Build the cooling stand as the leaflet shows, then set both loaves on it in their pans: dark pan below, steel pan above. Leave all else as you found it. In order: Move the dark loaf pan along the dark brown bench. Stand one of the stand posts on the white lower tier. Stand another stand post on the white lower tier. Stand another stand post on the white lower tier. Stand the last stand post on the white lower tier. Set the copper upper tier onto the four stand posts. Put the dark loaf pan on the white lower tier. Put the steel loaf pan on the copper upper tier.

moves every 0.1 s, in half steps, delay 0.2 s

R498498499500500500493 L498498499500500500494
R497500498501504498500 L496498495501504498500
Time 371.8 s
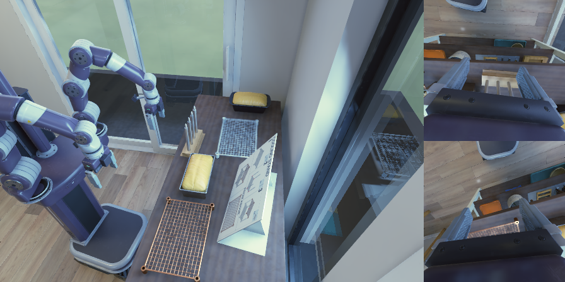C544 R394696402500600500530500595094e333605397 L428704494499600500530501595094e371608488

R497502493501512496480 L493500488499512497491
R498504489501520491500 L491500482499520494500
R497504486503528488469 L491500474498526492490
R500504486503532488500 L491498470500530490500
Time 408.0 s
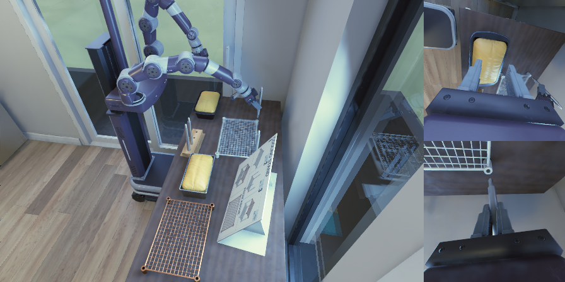C544 R565720544562579506489500599014e466644536 L485693605526596489595472486049e422589622

hold
hold
R497502498
R495506497
R495510497
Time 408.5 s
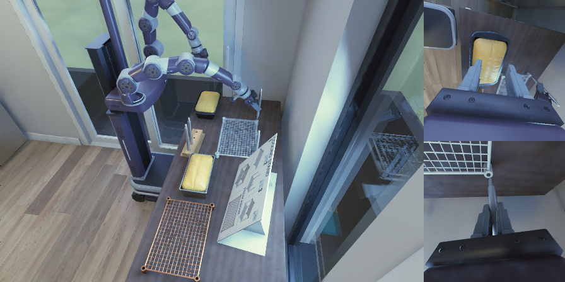C544 R565720544562578506489500599014e466644536 L485693605526596488595472486049e422589622

R495508497
R495508497
R497510498
R497512501
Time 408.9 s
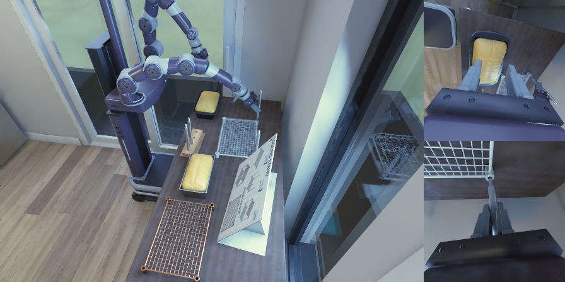C544 R564723543562578506490500599014e466645535 L485693605526596488595472486049e422589622

R497510501
R497510501
R497508501
R497508501
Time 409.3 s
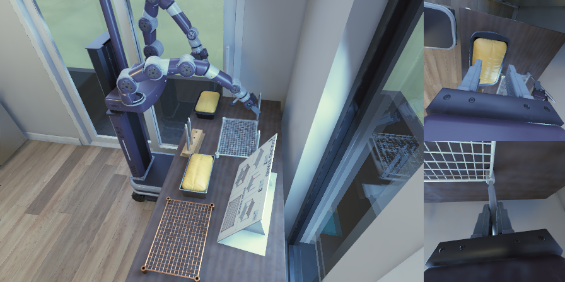C544 R564726543562578506490500599014e467647535 L485693605526596488595472486049e422589622

R497508501
R498510499
R498510499
R497510501
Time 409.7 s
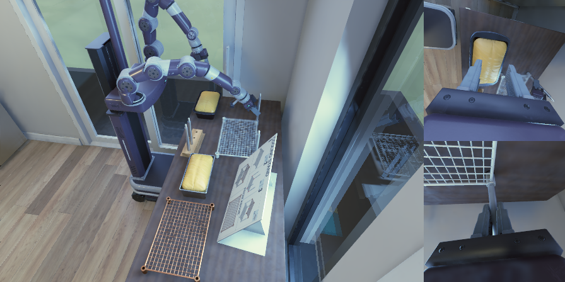C544 R564728543562578506489500599014e467649535 L485693605526596488595472486049e422589622

R497506501
R497506501
hold
R500498500500500500500
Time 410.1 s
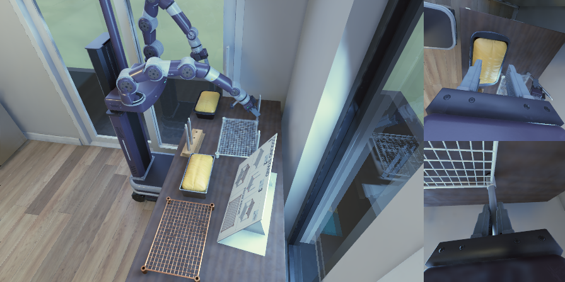C544 R564729543562578506490500599014e468650535 L485693605526596488595472486049e422589622

R498498499
hold
hold
hold
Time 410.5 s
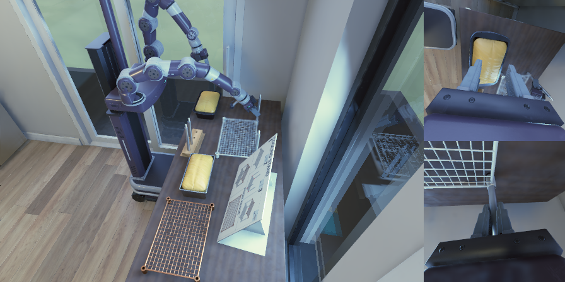C544 R564729543562578506489500599014e467650535 L485693605526596488595472486049e422589622

hold
R497500501500500500528
hold
hold
hold
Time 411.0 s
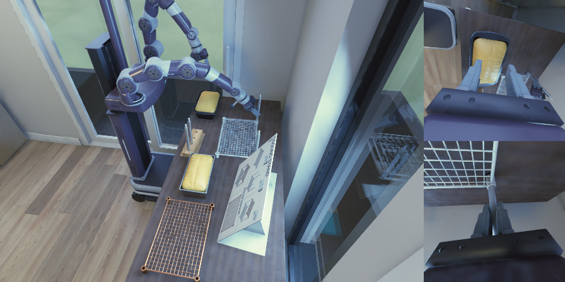C544 R564729543562578506490500599035e467650535 L485693605526596488595472486049e422589622

R497496501
R487484498
R473466496
R457448495
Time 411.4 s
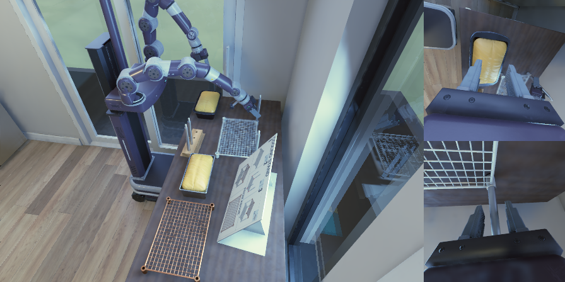C544 R563728543562578506489500599042e467648535 L485693605526596488595472486049e422589622

R446440495
R432440490501502503500
R419446484499504504500
R410452483499504504500
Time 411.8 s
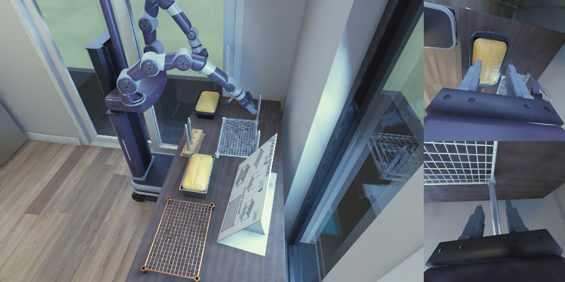C544 R553717542562578506490500600042e460631535 L485693605526596488595472486049e422589622

R404454481499506504500
R401456479501506506500
R399458478501506506500
R400462476499508504500
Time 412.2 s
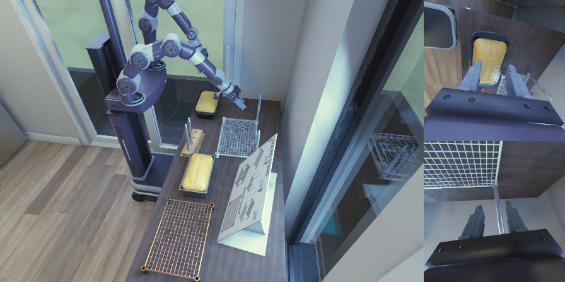C544 R533707538561579504494500600042e446615533 L485693605526596488595472486049e422589622

R399464475499508504500
R398468472499508504500
R398472469499508504500
R397476467501510503500
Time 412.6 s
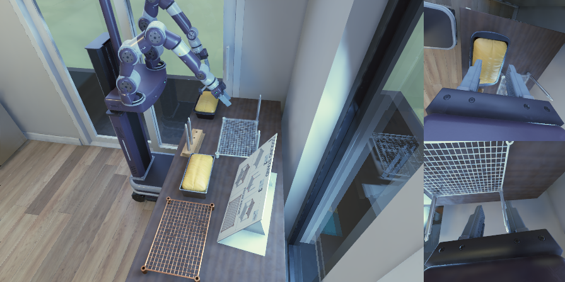C544 R513699534560580500499500600042e431602532 L485693605526596488595472486049e422589622

R397478464501512503500
R396482461501514503500
R397488459499516502500
R400498454499522502500
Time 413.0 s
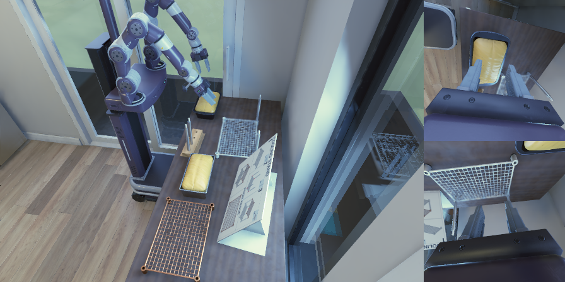C544 R492694527559581496508499600042e413594531 L485693604526596488595472486049e422589622

R407510449499528502500
R419520445500534500500
R432530447498536499500
R444536450497538501500
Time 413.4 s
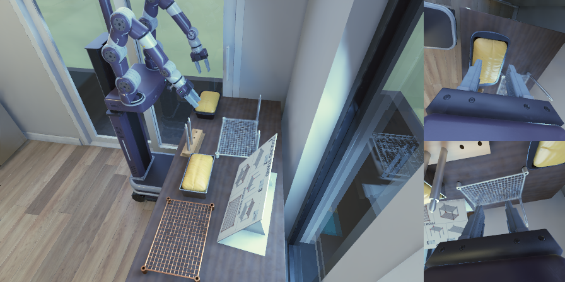C544 R475695519558581487523499597042e402591530 L485693605526596488595472486049e422589622

R455538453497538501500
R465540455498536499500
R470540458498536499500
R476534464498530499500
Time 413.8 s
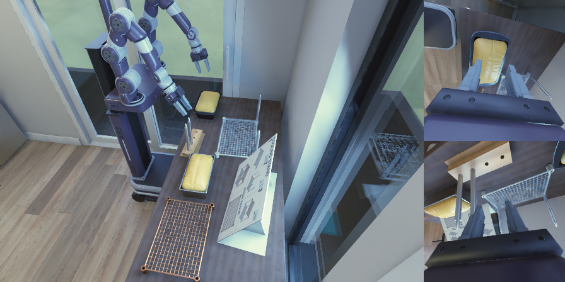C544 R463703507553580470550499587042e407593529 L485693605526596488595472486049e422589622

R481526475498522499500
R490514486498514499500
R496504495
hold
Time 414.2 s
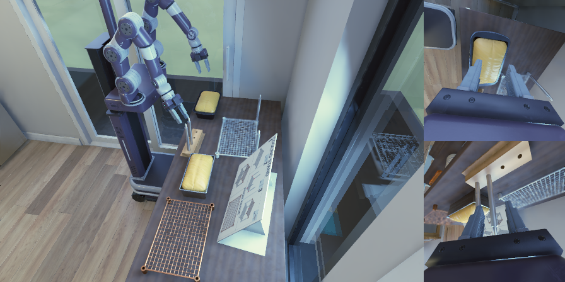C544 R460708502548579462563499578042e414596528 L485693604526596489595472486049e422589622

hold
R507514493
R516530484
R523538480
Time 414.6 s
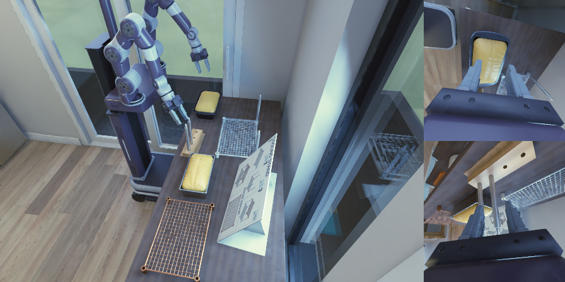C544 R460709502547579461564500577042e415597527 L485693605526596489595472486049e422589622

R525538478
R523540480
R523540480
R521534483
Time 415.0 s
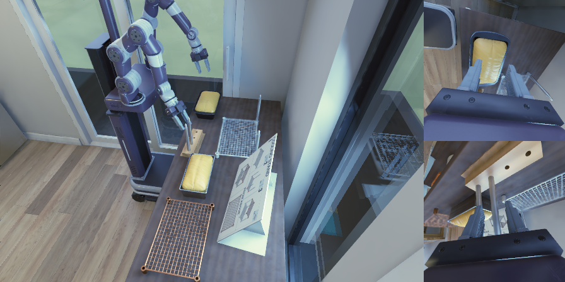C544 R465717497547579461564500577042e426604522 L485693604526596489595472486049e422589622

R517526485
R508516491
hold
hold
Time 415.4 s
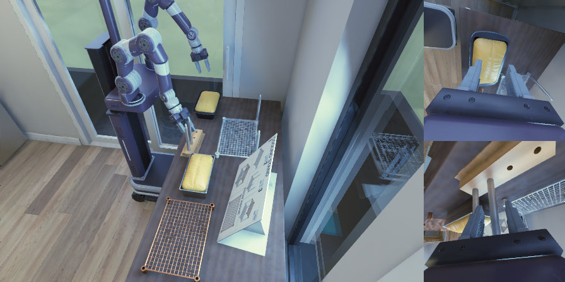C544 R469724494547579461564500577042e432610519 L485693604526596489595472486049e422589622

R497496501498500499460
R497498501500500500460
R499498502500500500466
R500498500
